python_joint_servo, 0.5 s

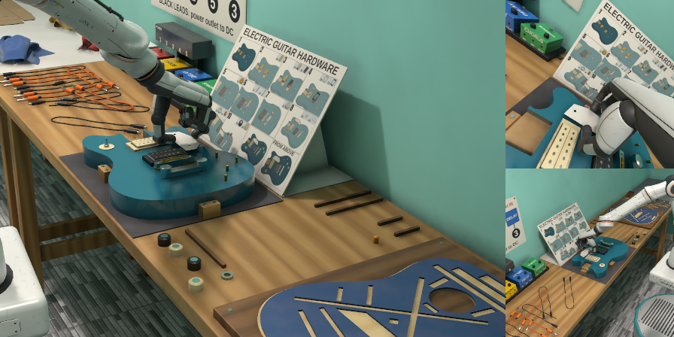R joints -35 12 113 -52 30 58, 588 308 853, 4 2 -100, 100 9 5, 23, tips 24 36 155, 24 97 156, 9 64 89, -14 61 79, -31 59 72. Torso joints 381. Base. Camera 3 -1236 1520, 40 82 -41, 90 -43 2
arm.servo_j([-0.609, 0.203, 1.974, -0.907, 0.524, 1.011])
arm.gripper.move(0.023)
arm.move_thumb(0.024, 0.036, 0.155)
arm.move_index(0.024, 0.097, 0.156)
arm.move_middle(0.009, 0.064, 0.089)
arm.move_ring(-0.014, 0.061, 0.079)
arm.move_little(-0.031, 0.059, 0.072)
torso.move(0.381)
base.move(0.000, 0.000, 0.000)

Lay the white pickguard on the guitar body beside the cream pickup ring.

arm.servo_j([-0.609, 0.211, 1.977, -0.922, 0.516, 1.033])
arm.gripper.move(0.008)
arm.move_thumb(0.024, 0.042, 0.153)
arm.move_index(0.025, 0.092, 0.154)
arm.move_middle(0.009, 0.063, 0.090)
arm.move_ring(-0.015, 0.061, 0.079)
arm.move_little(-0.030, 0.059, 0.072)
